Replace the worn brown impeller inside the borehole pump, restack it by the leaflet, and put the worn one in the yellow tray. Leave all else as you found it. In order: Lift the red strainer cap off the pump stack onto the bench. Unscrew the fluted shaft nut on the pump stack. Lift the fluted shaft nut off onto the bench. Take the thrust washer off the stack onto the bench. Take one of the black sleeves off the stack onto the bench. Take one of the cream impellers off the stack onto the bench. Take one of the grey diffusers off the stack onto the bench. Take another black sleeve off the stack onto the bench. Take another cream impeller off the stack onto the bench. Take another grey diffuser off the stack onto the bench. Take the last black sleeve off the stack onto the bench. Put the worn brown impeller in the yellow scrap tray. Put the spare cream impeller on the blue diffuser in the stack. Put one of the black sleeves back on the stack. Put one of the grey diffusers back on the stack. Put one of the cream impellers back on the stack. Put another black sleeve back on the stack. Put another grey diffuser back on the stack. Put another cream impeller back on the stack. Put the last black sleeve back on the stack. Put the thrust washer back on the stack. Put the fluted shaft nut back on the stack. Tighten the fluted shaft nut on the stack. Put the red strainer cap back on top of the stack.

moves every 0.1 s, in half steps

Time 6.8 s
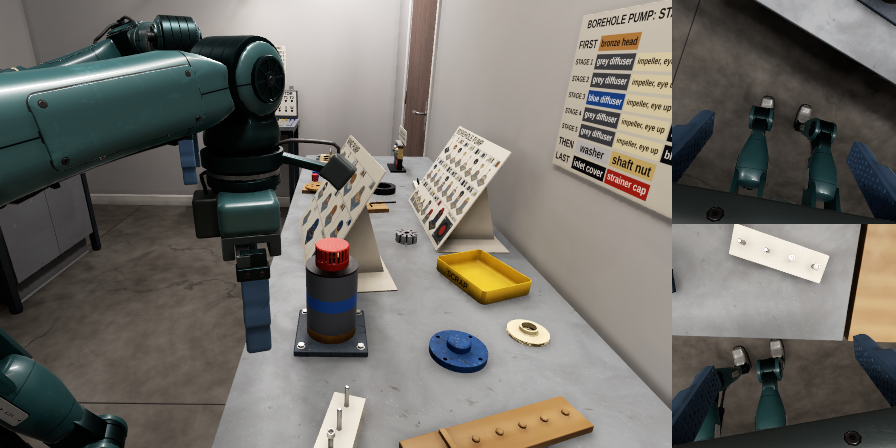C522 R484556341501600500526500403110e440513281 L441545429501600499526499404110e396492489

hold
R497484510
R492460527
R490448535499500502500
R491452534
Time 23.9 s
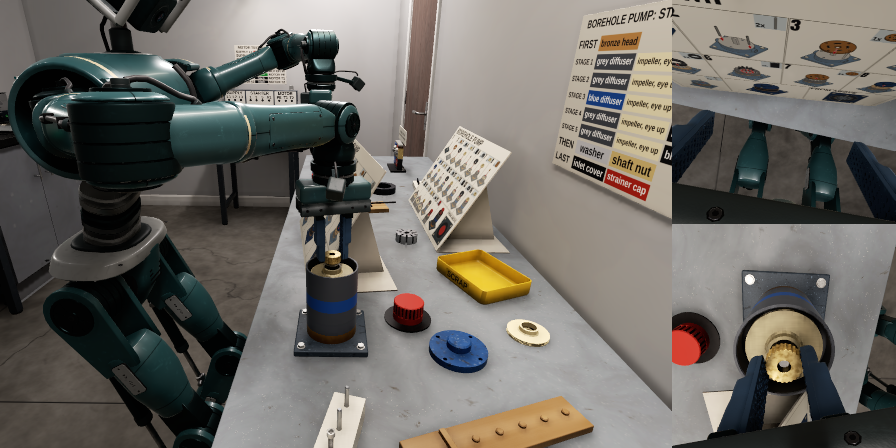C522 R503574406500600500407500462028e456516348 L495545491500600499501499400110e467492561

R502500501502386501500
R502500501500386500500
R502500501500386500500e500496500
R502500501502386501500
R500500500502386501500
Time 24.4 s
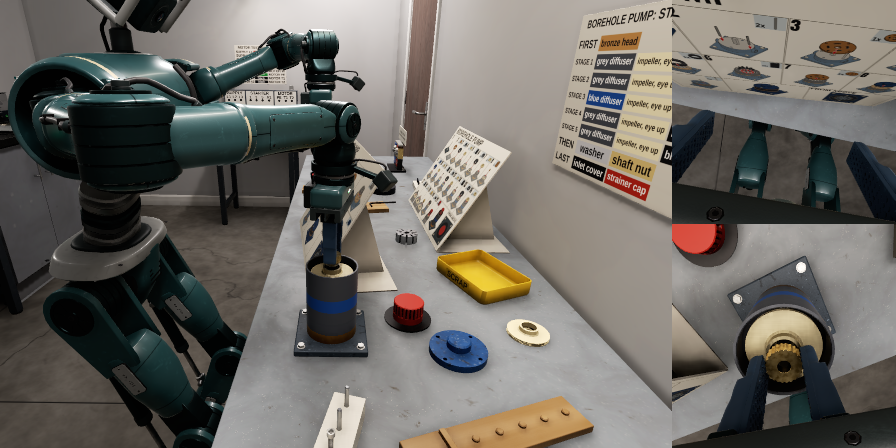C522 R503574406500600500490500401028e456516348 L495545491500600499501499400110e467492561

R500500500500386500500
R500500500500386500500
R500500500502394501500
R500500500502434501500e498494499
R500500500500478500500
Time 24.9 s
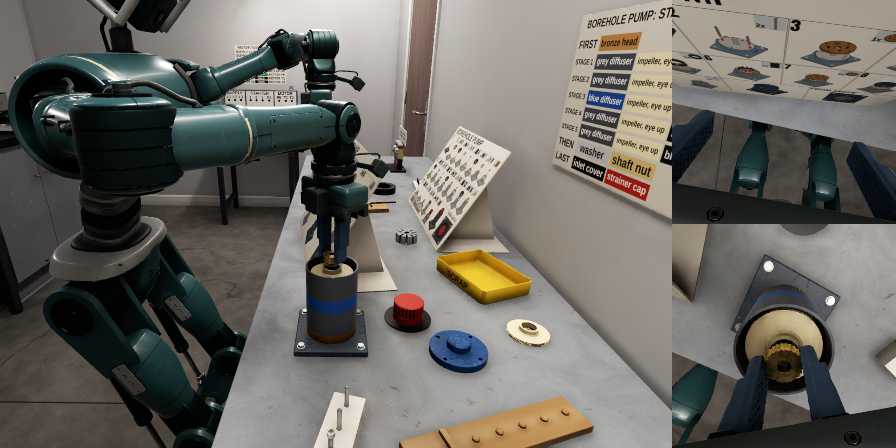C522 R503574407500600500567500426028e456517348 L495545491500600499501499400110e467492561

hold
hold
R500500500500504500510
R500500500500514500509
R500500500500554500500
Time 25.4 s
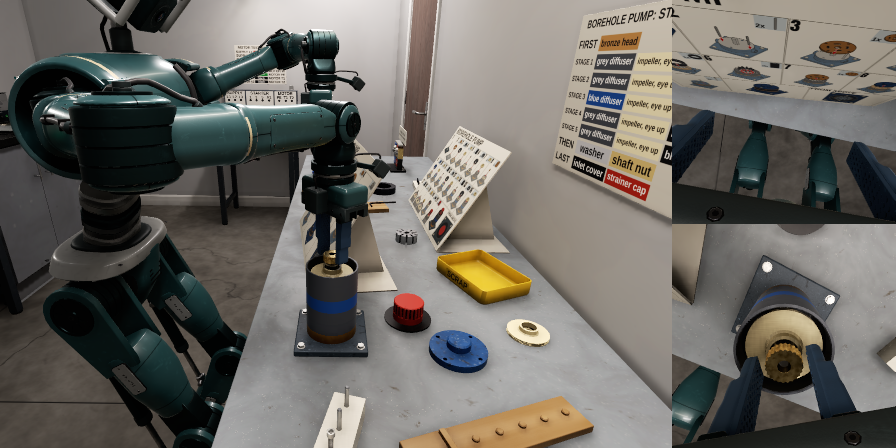C522 R503574407500600500559500419037e456516348 L495545491500600499501499400110e467492561

R500500500500594500500
R500500500500612500500
R500500500500618500500
R500500500500618500500e498496499
R500500500498618499500
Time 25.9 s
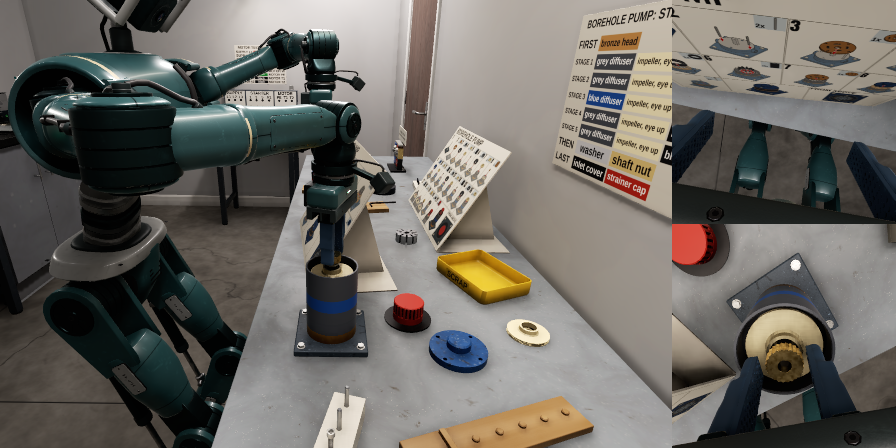C522 R503574407500600500457500410037e456517348 L495545491500600499501499400110e467492561

R500500500498616499500
R500500500500616500500e498496499
R500500500500616500500
R500500500500618500500
R500500500500618500500
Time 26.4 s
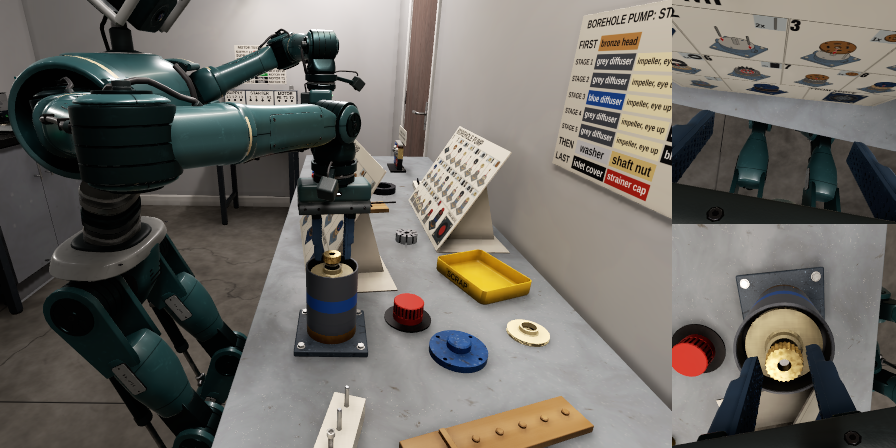C522 R503574407500600500400500498037e456516348 L495545491500600499501499400110e467492561

R501500498498618499500e500496500
R500500500497618500500
R499500502500616500500
R500500500500618500500e498498499
R501500498500618500500
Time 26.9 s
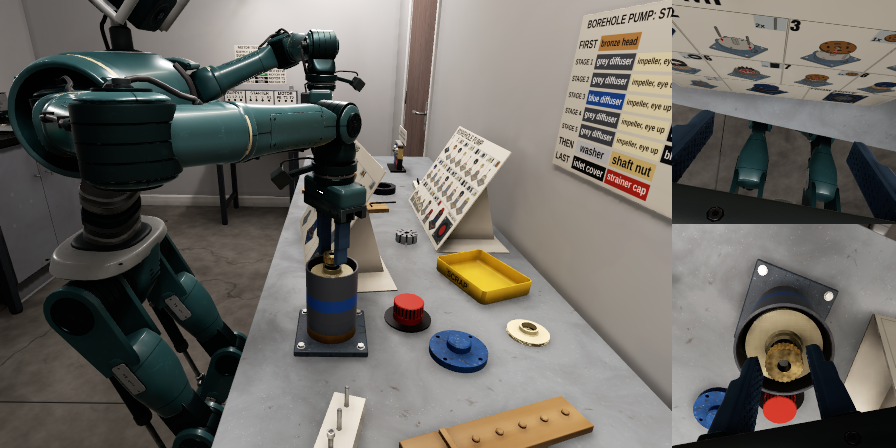C522 R503574406500600500455500589037e456516348 L495545491500600499501499400110e467492561

R502500501498618499500
R500500500498616499500e502494504
R500500500500618500500
R500498500500616500500
R500500500498618499500
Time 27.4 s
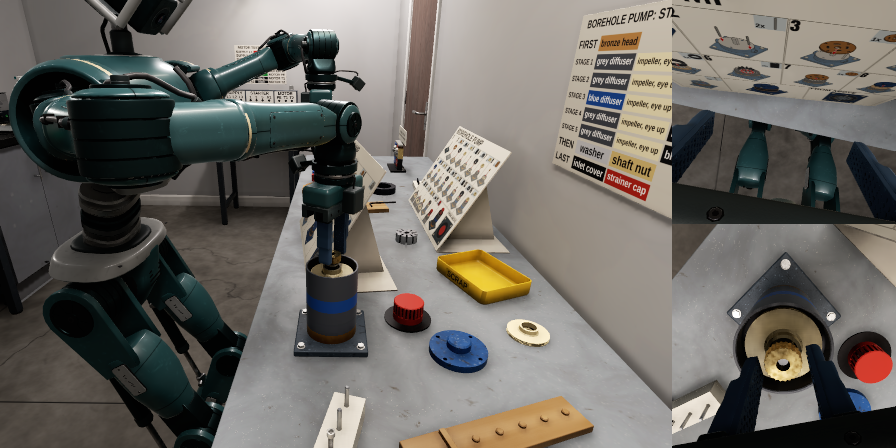C522 R503574406500600500560500580037e456515348 L495545491500600499501499400110e467493561

R500502500498618499500e502494501
R500500500500616500500
R500500500500616500500
R500500500499616502500
R500500500499608502500e500494500
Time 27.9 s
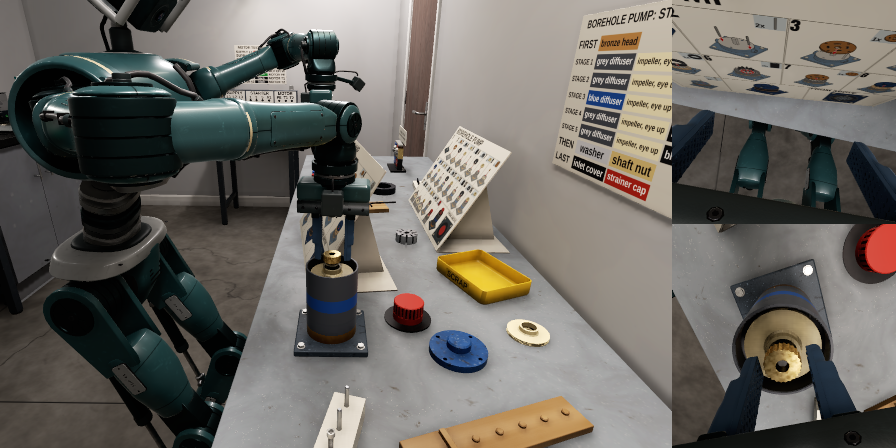C522 R503574406500600500599500483037e456515348 L495545491500600499501499400110e467492561

R499500502500568500500
hold
R500500500500504500500
hold
hold
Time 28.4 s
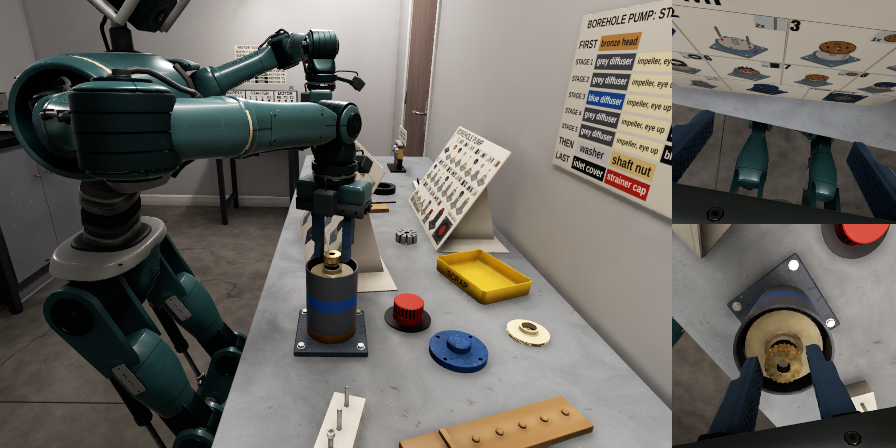C522 R503574407500600500593500463037e456514348 L495545491500600499501499400110e467492561

R500500500500496500486
R500500500500486500500
R500500500500446500500
R501500498500404500500
R501500498500386500500
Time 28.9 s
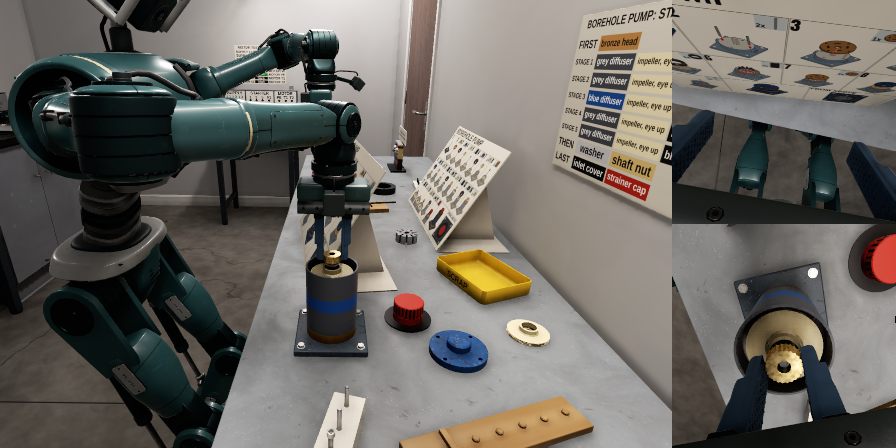C522 R503574407500600500599500513028e456515348 L495545491500600499501499400110e467492561

R501500498502382501492e498498499
R501500498502384501500
R503500500502384501500
R503500500501382498500
R503500500501382498500e498498499
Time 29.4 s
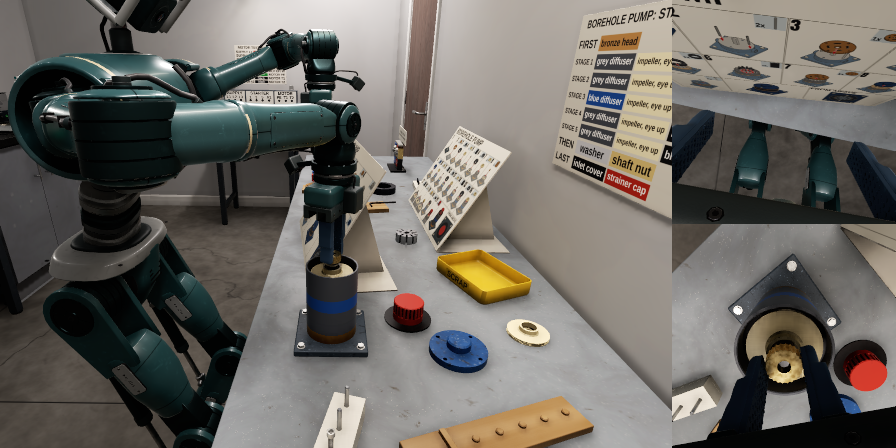C522 R503574407500600500532500595028e456515348 L495545491500600499501499400110e467492561

R503500500503384500500
R503500500503384500500
R503500500503384500500
R502500501503384500500e498500499
R502500501503382500500
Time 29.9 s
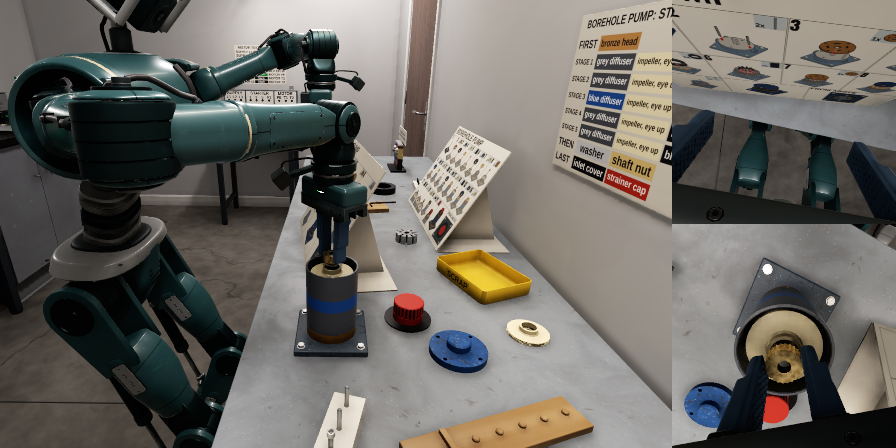C522 R503574406500600499429501571028e456515348 L495545491500600499501499400110e467492561

R502500501502382501500
R502500501502384501500
R502500501502384501500e498496499
R502500501502384501500
R502500501502382501500
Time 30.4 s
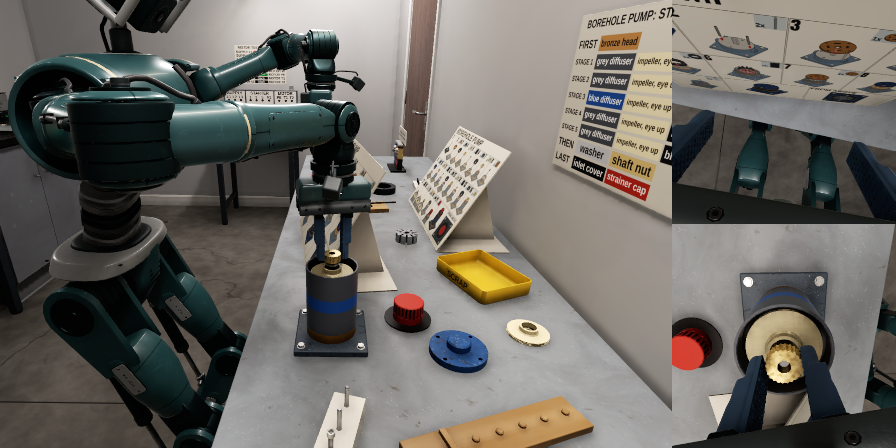C522 R503574406501600500406501467028e456516348 L495545491500600499501499400110e467492561

R502500501502382501500
R502500501500384503500
R502500501502382501500e500496500
R502500501502382501500
R500500500500382500500
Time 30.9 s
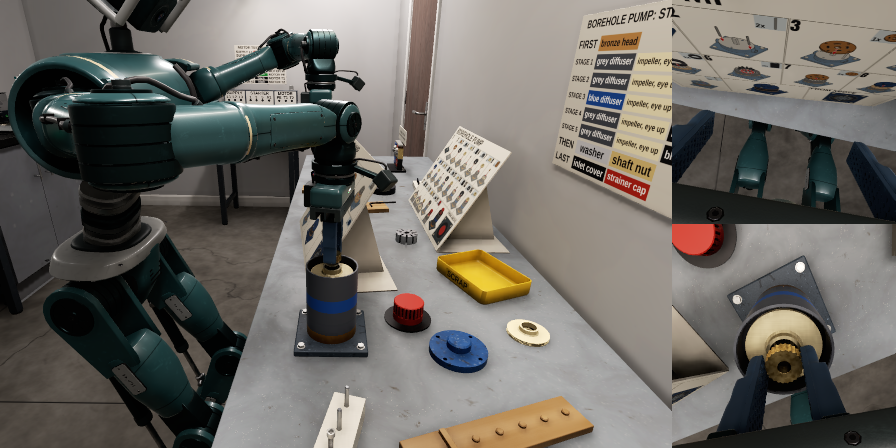C522 R503574406500600500488500401028e456516348 L495545491500600499501499400110e467492561

R500500500500384500500
R500500500502384501500
R500500500502392501500
R500500500500432500500
hold
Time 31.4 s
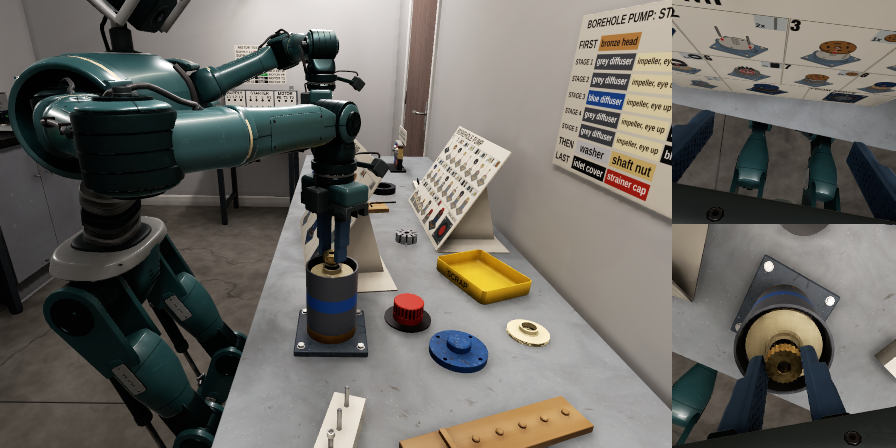C522 R503573407500600500567500426028e456517348 L495545491500600499501499400110e467492561

R500500500502496501500
hold
hold
R500500500500504500510e498492499
R500500500500514500508
R500500500500552500500
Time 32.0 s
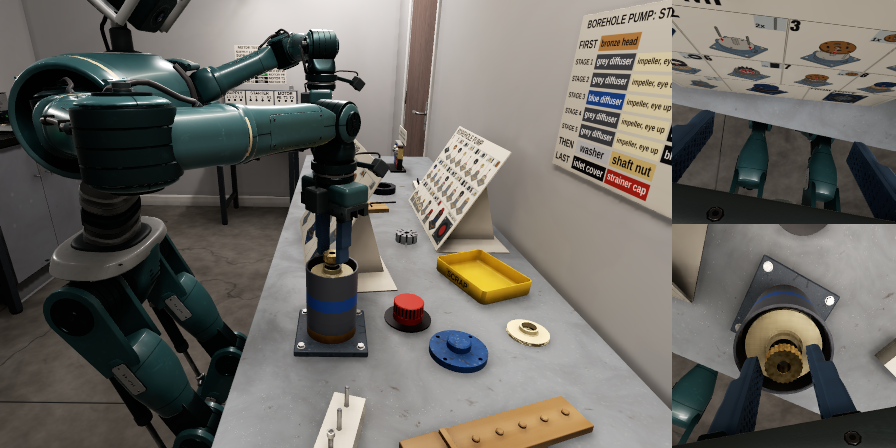C522 R503573407500600500564500423036e456516348 L495545491500600499501499400110e467492561

R500500500500594500500
R500500500500614500500
R500500500500616500500e498496499
R500500500500616500500
R500498500498618499500
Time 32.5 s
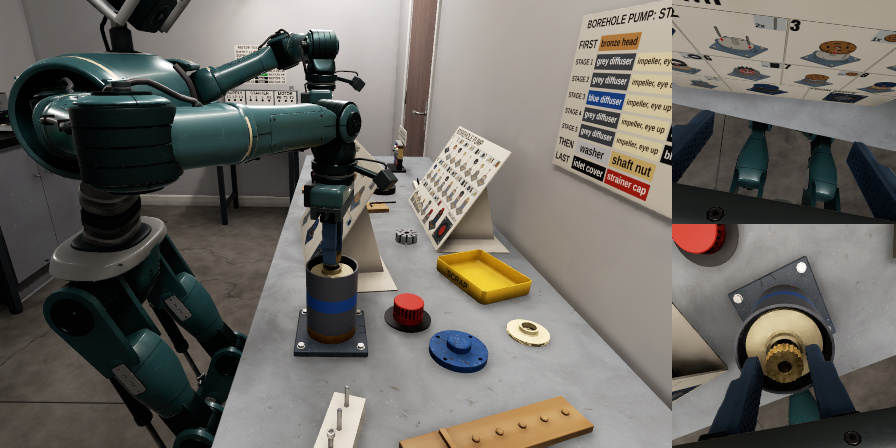C522 R503573407500600500468500405036e456516348 L495545491500600499501499400110e467492561

R500500500498618499500
R500500500500618500500e498494499
R500500500500616500500
R500500500500618500500
R500500500500618500500
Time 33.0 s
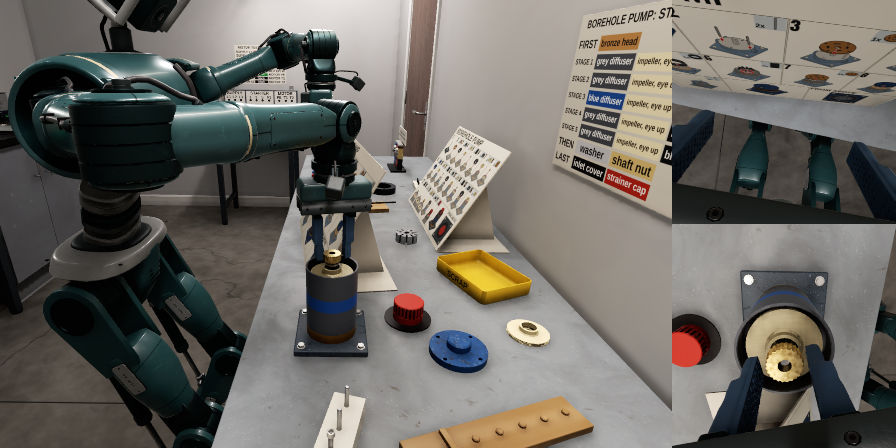C522 R503573407500600500401500486036e456516348 L495545491500600499501499400110e467492561

R500500500498618499500e498494499
R500500500498618499500
R500500500500620500500
R500500500500618500500
R500500500500616500500e500496500
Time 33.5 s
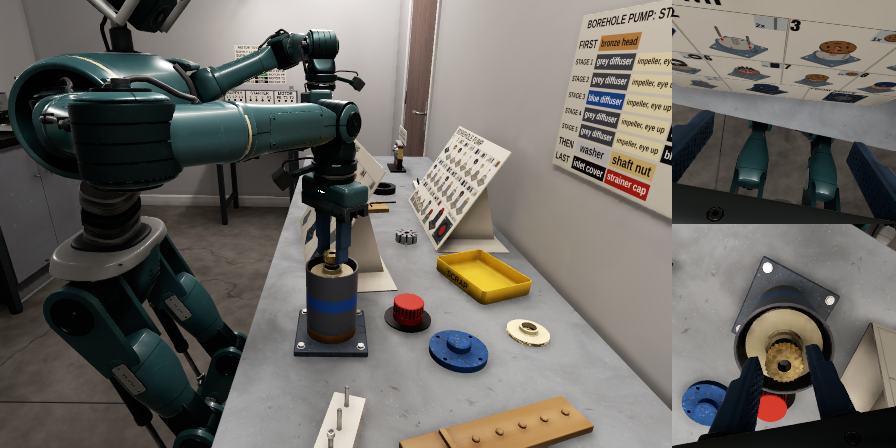C522 R503573406500600500445500584036e456516348 L495545491500600499501499400110e467492561

R500500500500616500500
R500500500498616499500
R500500500497618500500e500496500
R500500500500616500500
R500500500500618500500
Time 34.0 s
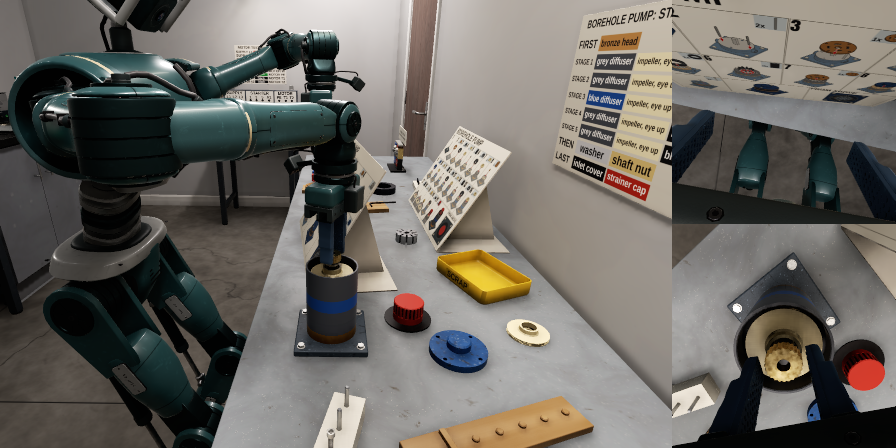C522 R503573406500600500550500586036e456515348 L495545491500600499501499400110e467492561

R500500500500618500500e500496500
R500500500499618502500
R500500500497618500500
R500500500498616499500e502494504
R502500501500608500500
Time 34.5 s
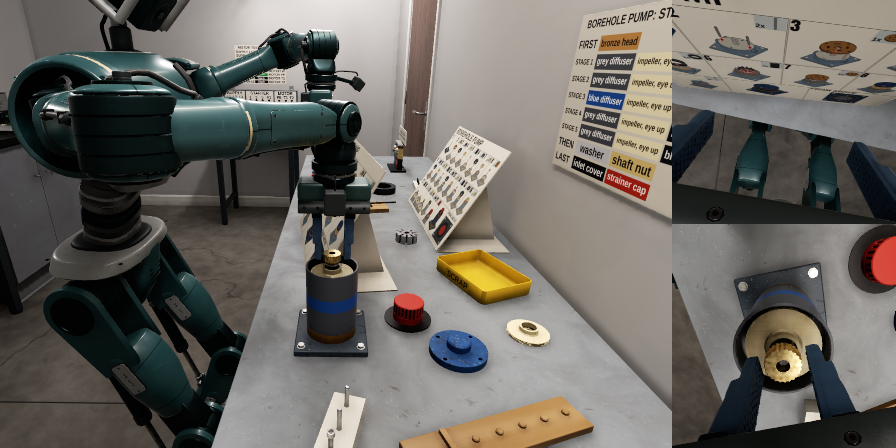C522 R503574406500600500600500493036e456514348 L495545491500600499501499400110e467492561

R500500500500568500500
R500500500500524500500
R500500500500504500500
hold
R500500500500500500487
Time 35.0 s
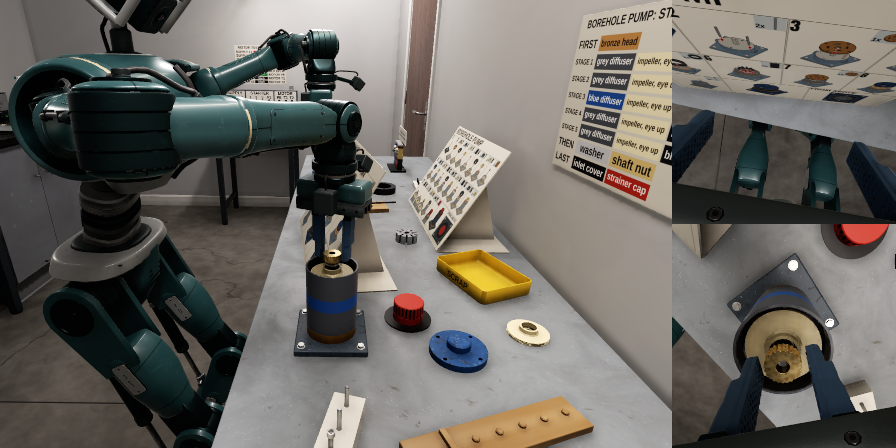C522 R503573407500600500593500463036e456514348 L495545491500600499501499400110e467492561

R500500500500498500500
R500500500500486500500
R501500498500446500500
R501500498500404500500
R501500498500386500492e502500501
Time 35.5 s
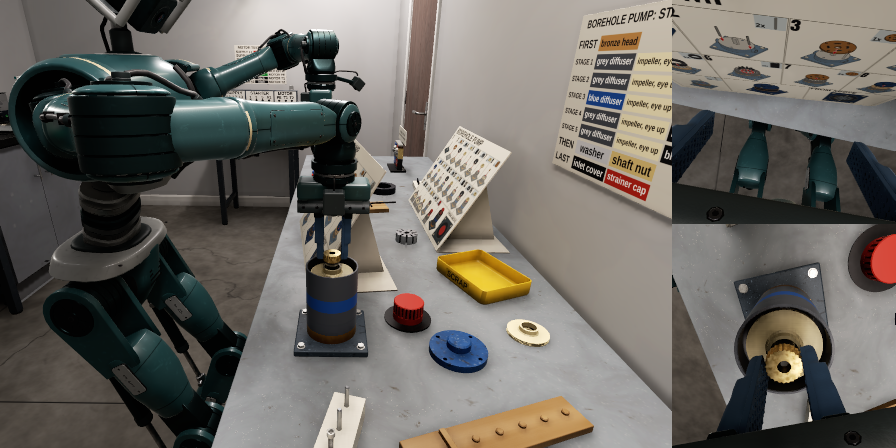C522 R503573407500600500599500512028e456514348 L495545491500600499501499400110e467492561

R501500498500384500500
R501500498502382501500
R503500500502382501500
R503500500503382500500e498500499
R503500500501382498500
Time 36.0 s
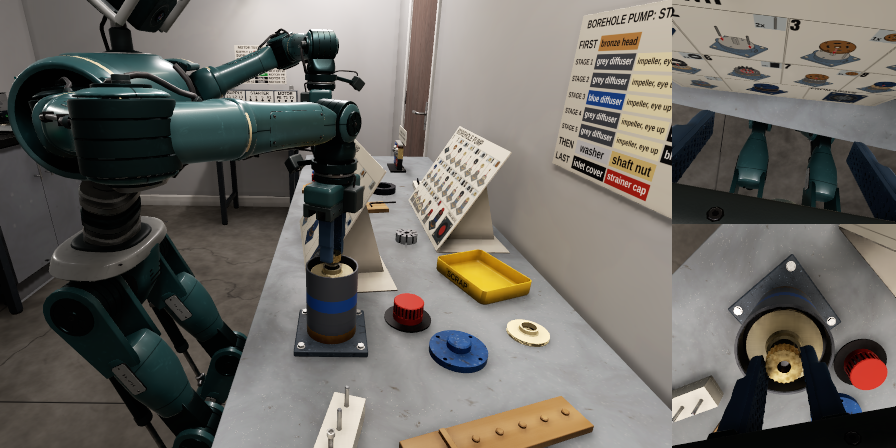C522 R503573407499600500533500594028e456515348 L495545491500600499501499400110e467492561

R503500500501382498500
R503500500503382500500
R503500500503384500500e498500499
R503500500503382500500
R502500501503380500500
